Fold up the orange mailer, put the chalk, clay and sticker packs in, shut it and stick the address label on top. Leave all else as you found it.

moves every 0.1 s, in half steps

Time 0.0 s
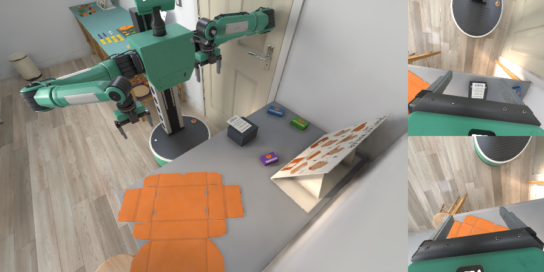C549 R420648389501600500582499557110e328606403 L498626457500600500582500557110e570584515

R500498502 L500498504
R500494502 L500496504
R502486504e504488498 L500488502e500492498
R502476504e504476498 L502478502e500480498
R500468504e502468498 L502468504e502470500
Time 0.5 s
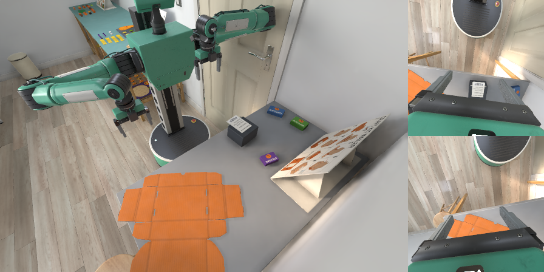C549 R420644389501600501582499557110e329603403 L499622457500600500582500557110e570582515

R500460504e502462498 L500460504e500464500
R500450502e504460496 L500452502e498460500
R502450502e504460496 L500452502e500460498
R502454502e504458496 L500454504e500460498
R500456502e502456498 L502456504e500460500
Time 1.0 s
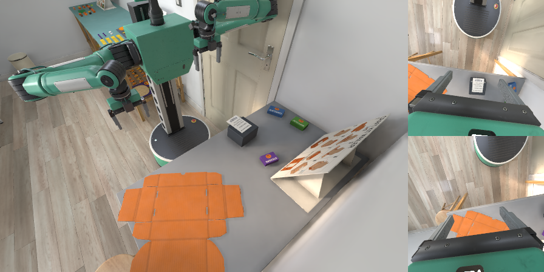C549 R420632389501600500582499557110e329592403 L498610457500600500582500557110e570570515

R500458504e502458498 L502458504e500462500
R500456504e502460498 L500458502e500462498
R500458504e504460498 L500460502e500462498
R500462502e502460498 L502462502e502464498
R502456502e504458498 L502456504e502462500
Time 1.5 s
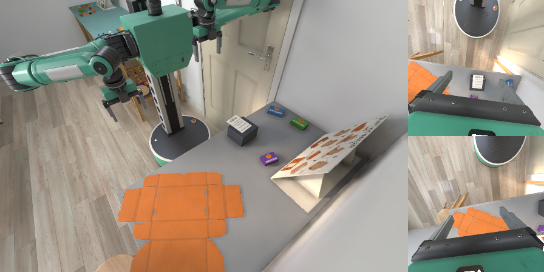C549 R420621389501600501582499557110e329581403 L499599457500600500582500557110e570559515

R502454504e504458498 L500456504e500462500
R500462504e504464498 L500464504e500466498
R500464502e502464498 L500464504e502466498
R500458502e504460498 L502458502e502462498
R502454504e504456498 L502456502e500460500
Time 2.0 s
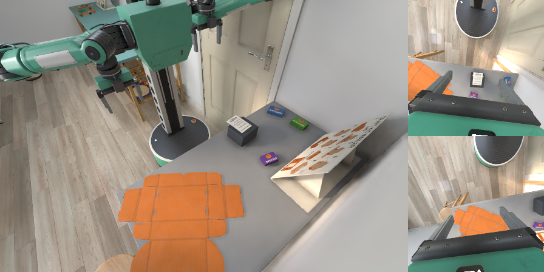C549 R420610389501600501582499557110e329570403 L499588457500600500582500557110e570548515

R502460504e504460498 L500460504e500464500
R500464504e504466498 L500466504e500468498
R500464502e502466496 L500464504e502468498
R500460502e504462496 L500460504e502464498
R502456504e504458498 L502458504e500460500
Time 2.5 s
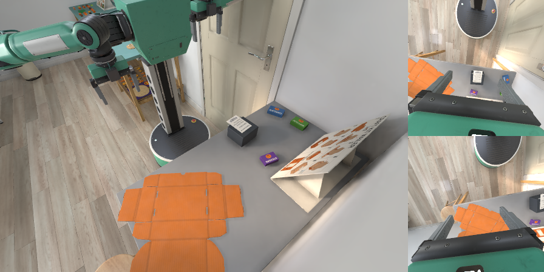C549 R420599389501600501582499557110e329560403 L498578457500600500582500557110e570538515

R502460504e504460498 L502462504e500464500
R502468504e502464498 L502468504e502470498
R500478502e502470498 L500478502e502476496
R500488502 L500490502e502488498
hold
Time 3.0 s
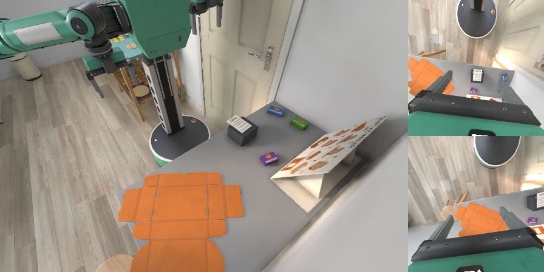C549 R420594389501600501582499557110e328552403 L498572457500600500582500557110e570530515

hold
hold
hold
hold
B502497500
B507491500
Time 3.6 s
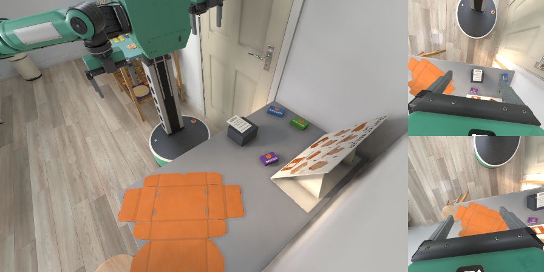C549 R420593388501600500582499557110e328552402 L498572457500600500582500557110e570530514

B514483501
B520475501
B525469501
B530463501
B534457501
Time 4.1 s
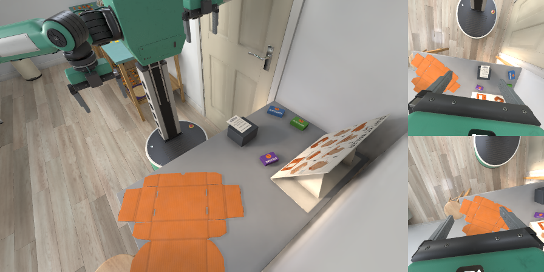C549 R415594371500600500582499557110e324552384 L494572439500600500582500557110e565530497

B537453501
B540450502
B541448502
B542447502
B542447501
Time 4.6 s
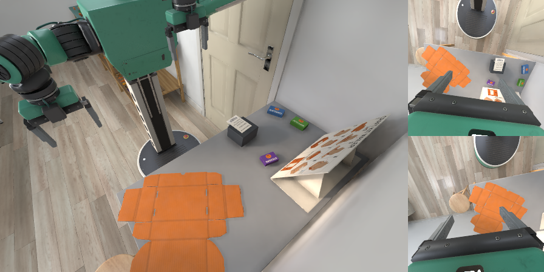C549 R405594333501600501582499558110e314552350 L483572403500600500582500558110e555530464

B541449501
B539451501
B536455502
B533459502
B528465501
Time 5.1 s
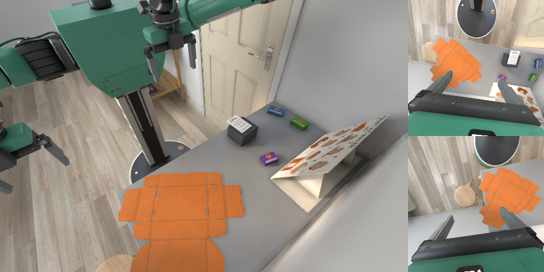C549 R397594303501600501581499558110e306552318 L474572372500600500581500558110e546530434

B522472500
B517478500
B512485501
hold
hold
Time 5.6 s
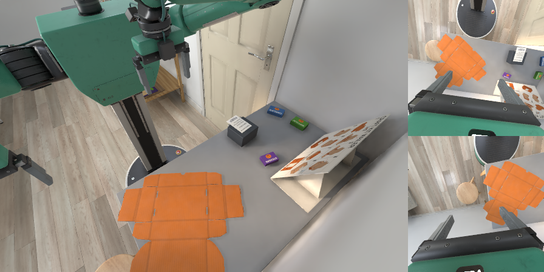C549 R394594292501600501581499558110e303552305 L471572362500600500581500558110e542530422

hold
hold
hold
hold
hold
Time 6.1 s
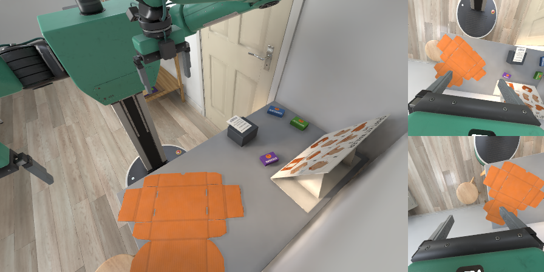C549 R394594293501600501581499558110e303552305 L472572362500600500581500558110e542530421

hold
hold
L502498504
R500498502 L502500496500502500500
L503504486498504502500
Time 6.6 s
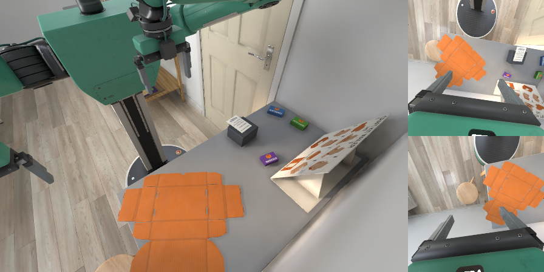C549 R394594293501600500581499558110e303552305 L472572362500600500582500557110e542530421

L506510476496508502500e505526486
L509514467494510503500e506540478
L514520455492514503500e506552474
L519526446490516503500e505558472
L522532438489518505500e505568472
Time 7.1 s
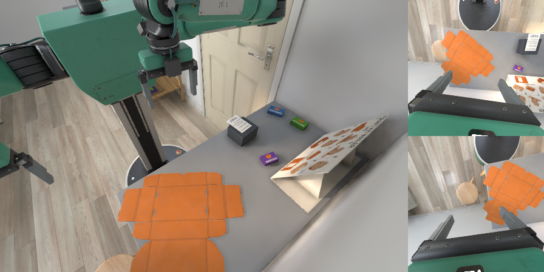C549 R394594293501600500581499558110e303552305 L476578349496600493588506547110e543541415

L527542430490518503500e503576470
L533552427488518503500e499584470
L537560427488520501500e498598474
L543572430490520499500e494604475
L546582434492518499500e488606479
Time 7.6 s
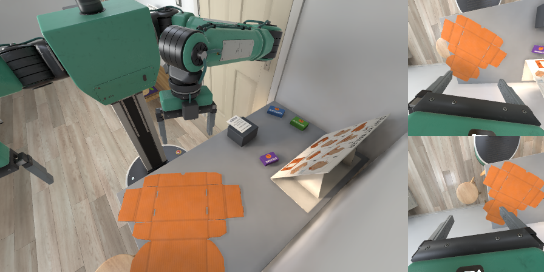C549 R394594293501600500581499558110e303552305 L486595329492599486595511529110e543565408

L550594438492516497500e485610487
L553604449494514495500e481610492
L552612459499514494500e476610498
L551618471501514494500e472606501
L550622485503512492500e471598507
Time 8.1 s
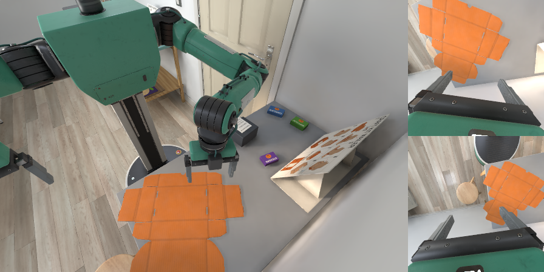C549 R394594293501600500581499558110e303552305 L500626317494599487598508516110e537594406

L545622496505512492500e469592511
L540620506507512493500e466588515
L535612513509510493500e466578515
L528600519509510495500e468566515
L522588522509508495500e472554515
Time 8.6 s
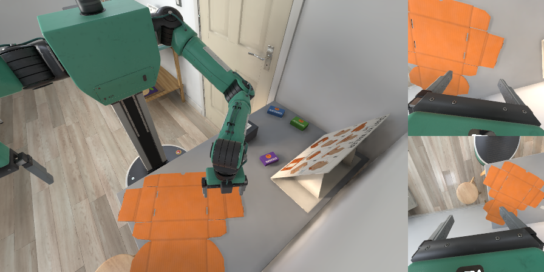C549 R394594293501600500581499558110e303552305 L509657319498600496600502506110e529617411

L518572522509506495500e477542512
L512552519506506497500e481532508
L507534515504504498500e487520505
L503516508e494508501
L502504504e496502498
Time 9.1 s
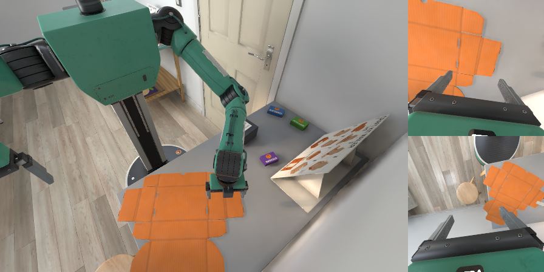C549 R394594293501600500581499558110e303552305 L511667322500600500600500502110e525624413

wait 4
L499496506
hold
hold
hold
R502498504
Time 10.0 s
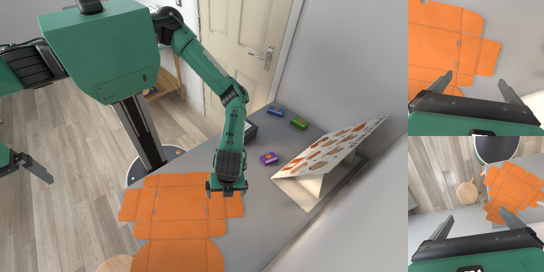C549 R394594293501600501581499558110e303552305 L511667323500600500600500502110e525624414

R505500507502502498500
R511504513506506497500
R520510520511508493500
R529514529515512489500
R539516538519518486500
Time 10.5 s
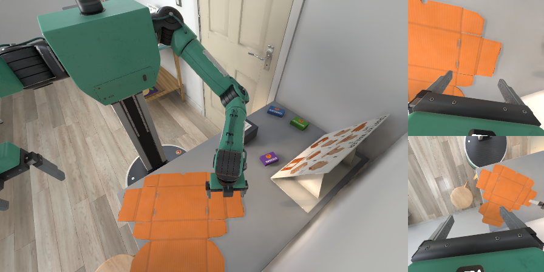C549 R400597297507599510585488551110e304553305 L511667323500600500600500502110e525624414

R546518545526524484500
R551518551532528485500
R559516558538534483500
R566512565546540484500 L502498502
R570506567553544487500
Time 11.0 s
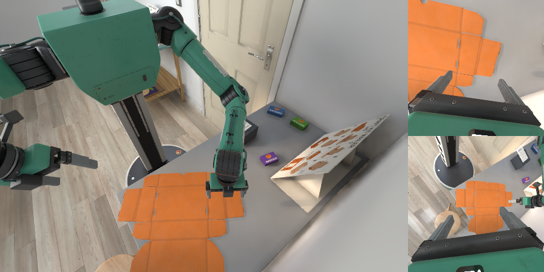C549 R415601312529588538593464513110e307557302 L511667323500600500600500502110e525624414

R576498567561550490500e519534486
R580492564569556494500e519540486
R581484558578562499500e519544488
R582478548586566504500e517542490
R583476532593568511500e519546492
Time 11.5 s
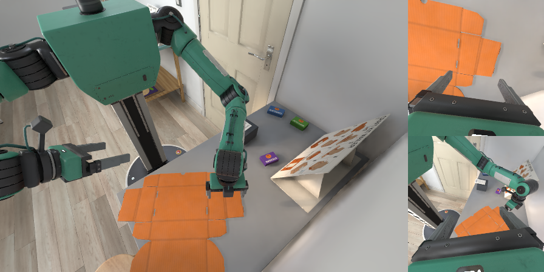C549 R437598326559550563578483440110e311566299 L511667323500600500600500502110e525624414

R583478512603570518500e517552494
R581484492612570525500e516558496
R575498471620570531500e518560498
R569520450625570536500e514564501
R558542435629570538500e512564505 L500496502
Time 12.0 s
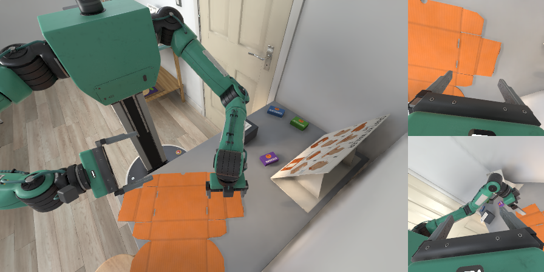C549 R457599319590509543521577440110e315581298 L511667323500600500600500502110e525624414

R547564428631568541500e509568509
R537578429627568538500
R528588434619566535500
R513602445615566535500
R500612458613566533500e517564516
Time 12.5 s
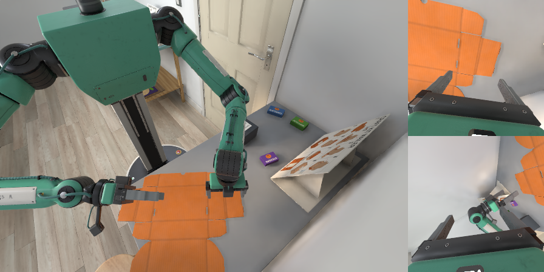C549 R464623301598521494484585550110e318597301 L511667323500600500600500502110e525624414

R489610471606566530500e517558516
R482594478596566527500e523550512
R477578486586564524500
R472568495578564523500
R465564507572564523500
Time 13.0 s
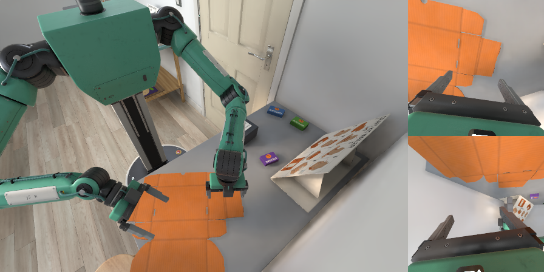C549 R458647297576558472522517596110e323611305 L511667323500600500600500502110e525624414

R458560514566564522500
R454556522562562522500
R451550530558560524500e521538516
R446544535552558525500e518538518
R446538539544554524500e516536518
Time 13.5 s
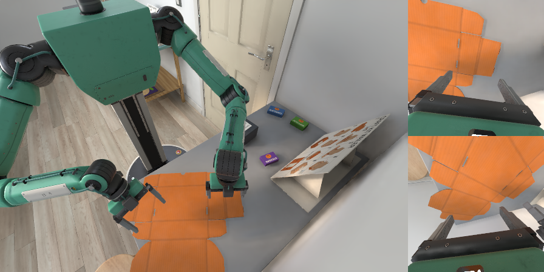C549 R444661304545586477572480566110e327621309 L511667323500600500600500502110e525624414

R446532541538552524500e516532518
R448526541534548525500e517530516
R450518539530542525500e515528515
R454514538526538523500e513526515
R457510534522534522500e511522515
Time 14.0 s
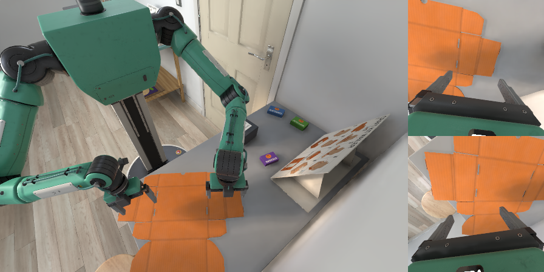C549 R430667314517598491596486525110e330629314 L511667323500600500600500502110e525624413

R461504530516530520500e511518513
R467502527512524517500e509516511
R472502523511520515500e509514509
R478500518509516513500e507510507
R485498513505512509500e506508505
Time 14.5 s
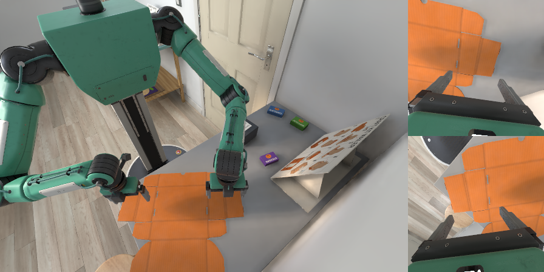C549 R423667320502600499600498505110e331633317 L511667323500600500600500502110e525624414

R491498509504506504500
R495498506502502502500
R498498502
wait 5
R500496504
hold
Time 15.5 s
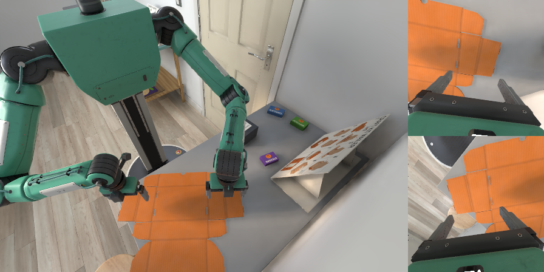C549 R421667321500600500600500502110e331634318 L511667323500600500600500502110e525624413

hold
R498502498498500500460 L500502500498500500460
R492518483496500502460 L504520484496500500460
R485538466492500501460 L509540467492500499460
R479556450488500499460 L513556451488500501460
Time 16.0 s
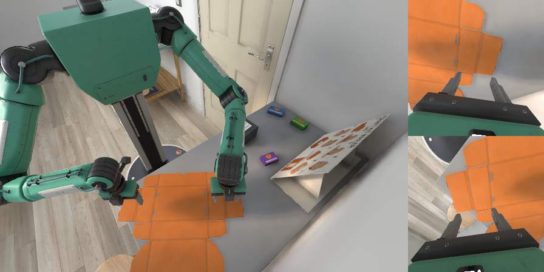C549 R420671317500600497600500502064e329633318 L512672319500600497600500502062e523625412

R475568441486500499460 L515568443484500500460
R475572445486500501460 L515574445484500498460
R478572454488498501476 L512574455486500499500
R487562473492498499500 L508564475
R495548491496500500500 L503548492
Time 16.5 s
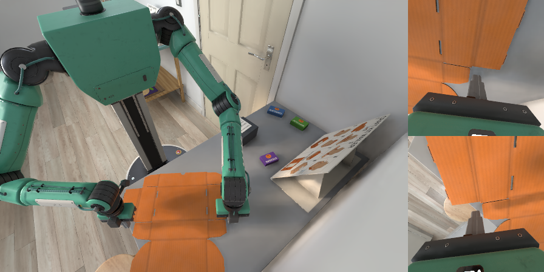C549 R414691303500599487600501503000e322633321 L516691306500599487600500502000e515628406

R500526502 L500524500
L502508502
hold
hold
R500498502
R502502504 L499500506
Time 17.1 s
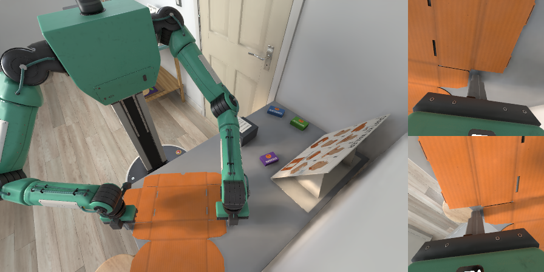C549 R414694303500599486600501503000e322634322 L516695306500599486600500502000e514629406

R503506508 L497504508
R505506513 L495506512
R506506519 L494506518
R508504519500496498500 L495506530500496502500
R508504517500490498500 L498506542502492502500
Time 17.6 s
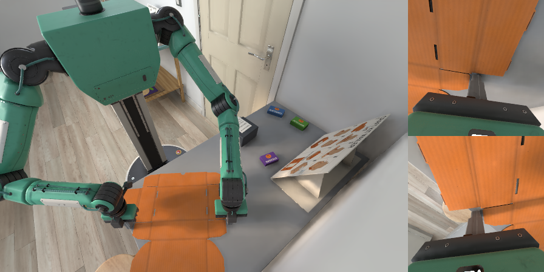C549 R415695304500599485600501503000e323635323 L515695308501599485600500503000e515631409

R509504513502486500500 L501508552502488500500
R509504509502484500500 L503510557502484500500
R514502505502482498500 L502510564502482502500
R516502504502482498500 L501512570504482502500
R518500502500480498500 L501512574506480503500
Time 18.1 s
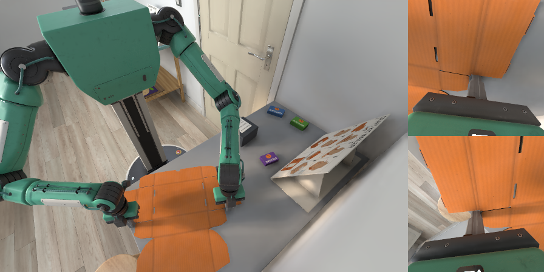C549 R417695305502599486598501518000e324634321 L515695322503599484598500517000e520637423

R518500500500478498500 L498514582506476501500
R518498500500476500500 L496516588506476501500
R520498502498476500500 L491516592508476503500
R522498504498478498500 L490518589506476503500
R521500508500478498500 L488520589506478503500
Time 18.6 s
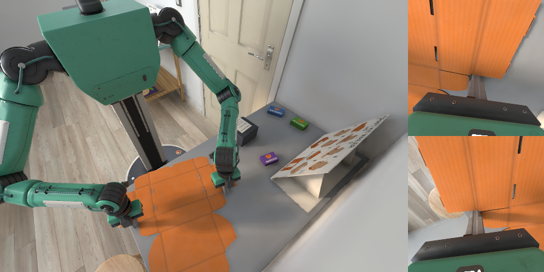C549 R421695305505599487592500539000e326633319 L514695341506599485592501538000e522642441

R519500508500478500500 L486520587506480503500
R521498510498480500500 L486520583506480503500
R519500512498482500500 L487518577506480501500
R517500512500484500500 L485518575506484501500
R517500514500486498500 L486520567504486502500
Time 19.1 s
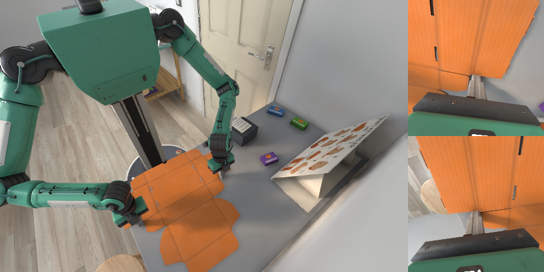C549 R426695307507599488583501555000e330633318 L511695358508599486584501554000e522644457

R515500515500490498500 L486518559506488503500
R510500519 L490518545
R506500517 L497516536
R503500506500500500500 L515512534
R502502500 L529510531
